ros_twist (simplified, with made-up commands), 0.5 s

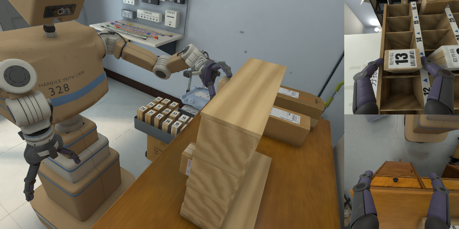R 349 -280 406, 0 0 -100, 0 100 0, 126, tips 0 -74 146, 0 74 147. L 675 96 639, 71 -71 0, 1 1 -100, 82, tips 0 50 146, 0 -48 146. Base. Camera 787 -456 915, -36 73 -58, 86 50 8

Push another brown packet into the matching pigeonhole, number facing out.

right_twist: {linear: {x: 0.000, y: -0.001, z: 0.000}, angular: {x: 0.00, y: 0.00, z: 0.00}}
right_gripper: {position: 0.126}
right_thumb: {thumb_x: 0.000, thumb_y: 0.000, thumb_z: 0.000}
right_index: {index_x: 0.000, index_y: 0.000, index_z: 0.000}
left_twist: {linear: {x: -0.114, y: 0.050, z: -0.035}, angular: {x: -0.09, y: 0.07, z: 0.06}}
left_gripper: {position: 0.083}
left_thumb: {thumb_x: 0.000, thumb_y: -0.003, thumb_z: 0.000}
left_index: {index_x: 0.000, index_y: 0.000, index_z: 0.000}
cmd_vel: {linear: {x: 0.000, y: 0.000}, angular: {z: 0.000}}
